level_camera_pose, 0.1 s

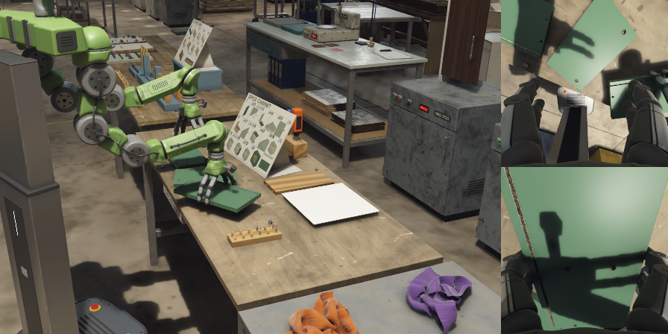R -128 933 1964, 0 100 1, -55 1 -83, 126, tips 18 -85 139, 18 86 138, -18 86 138, -18 -86 139. L -245 784 2194, 0 100 0, 71 0 -70, 126, tips 18 74 147, 18 -74 147, -18 -74 147, -18 74 147. Base. Camera 988, 0 39 92, 100 0 0
R468733741500600501445501417126t500500500i500500500m500500500r500500500 L439696798500600500571500430126t500500500i500500500m500500500r500500500 B500500500

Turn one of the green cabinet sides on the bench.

R467733743500600502458502409126t500531509i500448511m500448511r500552511
